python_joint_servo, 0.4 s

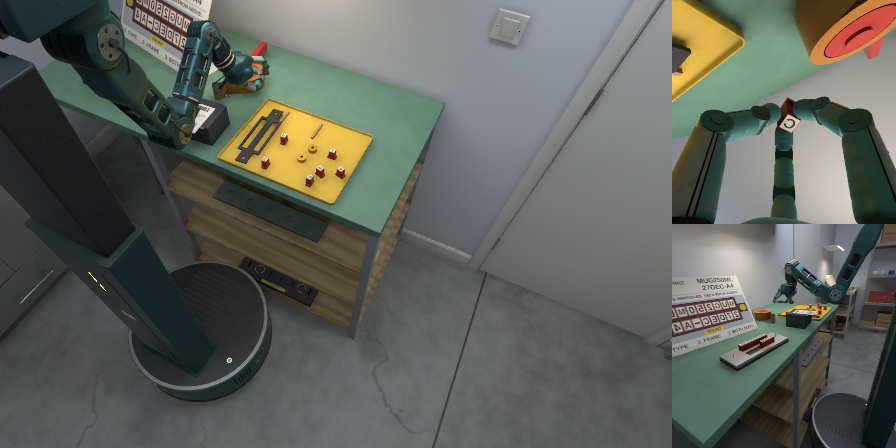R joints -8 14 112 -27 -113 -20, 567 -14 1011, 79 -13 -60, 58 47 67, 15, tips 0 -12 151, 16 10 152, -14 8 152. Torso joints 757. Base. Camera -354 -683 1836, 52 21 -82, 44 -90 5
arm.servo_j([-0.138, 0.246, 1.961, -0.479, -1.964, -0.354])
arm.gripper.move(0.015)
arm.move_thumb(0.000, -0.012, 0.151)
arm.move_index(0.016, 0.010, 0.152)
arm.move_middle(-0.014, 0.008, 0.152)
torso.move(0.757)
base.move(0.000, 0.000, 0.000)

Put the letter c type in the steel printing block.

arm.servo_j([-0.426, 0.183, 2.051, -0.281, -1.954, 0.346])
arm.gripper.move(0.001)
arm.move_thumb(0.000, -0.013, 0.151)
arm.move_index(0.011, 0.007, 0.150)
arm.move_middle(-0.009, 0.005, 0.150)
